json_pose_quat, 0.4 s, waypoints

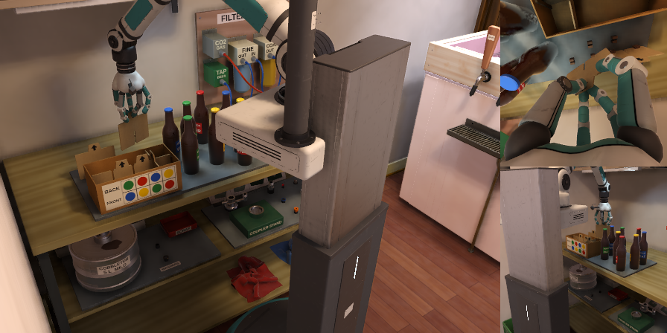R 673 121 224, 0 0 -100, 99 16 0, 1, tips 0 -5 145, 41 -13 147, 6 8 144, -6 8 145, -41 -13 147. Base. Camera -579 899 888, 57 -63 -52, -73 -68 1
{"arm": {"position": [0.673, 0.121, 0.224], "rotation": [0.000, -0.648, -0.762, 0.000], "gripper": 0.001, "thumb": [0.000, -0.005, 0.145], "index": [0.041, -0.013, 0.147], "middle": [0.006, 0.008, 0.144], "ring": [-0.006, 0.008, 0.145], "little": [-0.041, -0.013, 0.147]}, "base": [0.000, 0.000, 0.000]}

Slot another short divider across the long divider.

{"arm": {"position": [0.634, 0.154, 0.271], "rotation": [0.000, -0.464, -0.886, 0.001], "gripper": 0.000, "thumb": [0.000, 0.015, 0.131], "middle": [-0.002, -0.002, 0.136], "ring": [0.003, -0.002, 0.136]}}
